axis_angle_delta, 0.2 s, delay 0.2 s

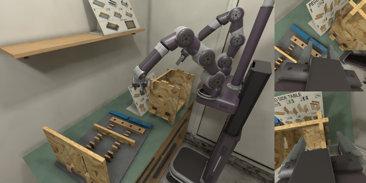R 391 -142 1251, 45 1 -89, 1 -100 0, 94. L 457 371 1193, 37 -48 -79, -81 -59 -2, 45. Base. Camera -44 1047 1678, 52 -68 -52, -79 -61 0

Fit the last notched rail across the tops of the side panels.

right position: 0.0 0.0 0.0; rotation: -0.87 0.15 -0.47 0.1
left position: -0.2 10.2 -1.3; rotation: -0.09 -0.06 0.99 13.8
base: 0.0 0.0 0.0
